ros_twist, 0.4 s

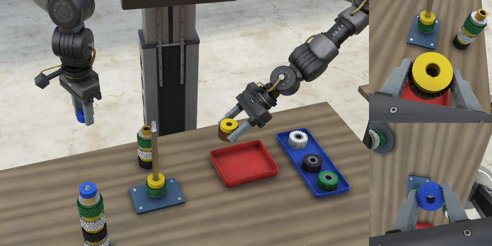R 518 -312 1079, 0 0 -100, -87 -50 0, 35. L 471 72 933, 12 -77 -63, -99 -15 0, 56. Camera 1532 -260 1890, -75 15 -64, 19 98 1

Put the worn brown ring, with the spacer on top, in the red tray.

right_twist: {linear: {x: 0.000, y: 0.000, z: 0.000}, angular: {x: 0.00, y: 0.00, z: 0.00}}
right_gripper: {position: 0.025}
left_twist: {linear: {x: -0.033, y: 0.131, z: -0.111}, angular: {x: 0.02, y: 0.00, z: 0.07}}
left_gripper: {position: 0.047}
